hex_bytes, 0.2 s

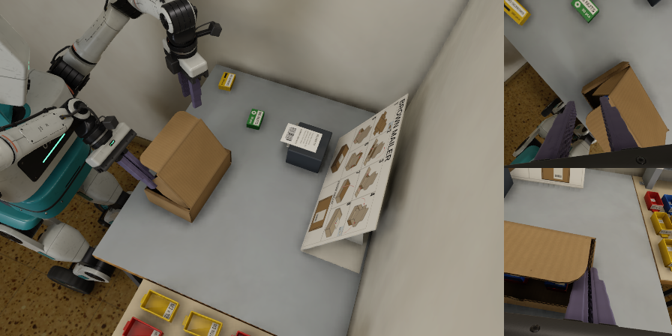R -244 881 492, 63 70 -32, -43 -2 -90, 2. L -144 769 699, 0 100 2, 61 2 -80, 39. Base. Camera 1010, 2 85 52, 100 -3 0

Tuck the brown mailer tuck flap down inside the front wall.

800800800800800800FFF6948E083291C6594B6A41800800800
